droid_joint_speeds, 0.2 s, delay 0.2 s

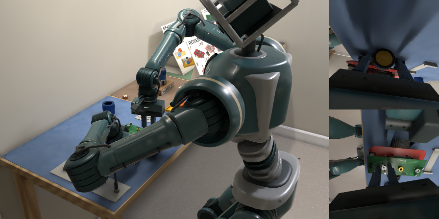R joints 109 4 -115 105 -76 64 -15, 352 36 98, 1 0 -100, 95 32 0, 19. L joints 63 52 -82 112 -90 56 143, 400 103 33, 0 -54 -84, 100 0 -1, 66. Torso joints 367. Base. Camera -257 911 745, 47 -75 -47, -85 -52 0

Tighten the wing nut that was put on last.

[0.02, -0.01, -0.02, 0.00, 0.02, -0.02, 0.27, 1.00, 0.00, 0.00, 0.00, 0.00, 0.00, 0.00, 0.00, 0.40, 0.000, 0.000, 0.000, 0.00]
